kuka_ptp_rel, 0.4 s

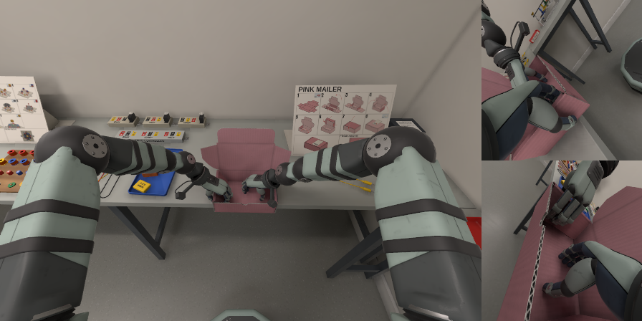R joints 110 10 23 88 -8 -5 -62, 541 -49 815, 1 0 -100, 52 85 0, 52, tips 12 7 104, 18 73 105, 4 71 105, -10 73 102. L joints 111 12 18 82 -17 -34 -89, 509 80 830, 0 2 -100, 8 100 2, 32, tips 13 -20 104, 18 -64 105, 3 -64 105, -10 -62 102. Torso joints 714. Base. Head 0 47. Camera 130 1 1447, 68 0 -73, 0 -100 0

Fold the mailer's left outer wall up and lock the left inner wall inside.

R: PTP_REL {A1 0.02, A2 0.03, A3 -0.01, A4 0.05, A5 -0.02, A6 0.03, A7 -0.02}
R: GRIP(53.5)
L: PTP_REL {A1 0.39, A2 -0.58, A3 -0.63, A4 0.41, A5 0.62, A6 0.45, A7 -0.08}
L: GRIP(9.2)
L: SET_thumb({thumb_x 0.7, thumb_y -7.9, thumb_z -2.1})
L: SET_index({index_x 0.0, index_y 5.1, index_z -1.2})
L: SET_middle({middle_x 0.0, middle_y 3.4, middle_z 0.0})
L: SET_ring({ring_x 0.0, ring_y 3.0, ring_z 0.0})
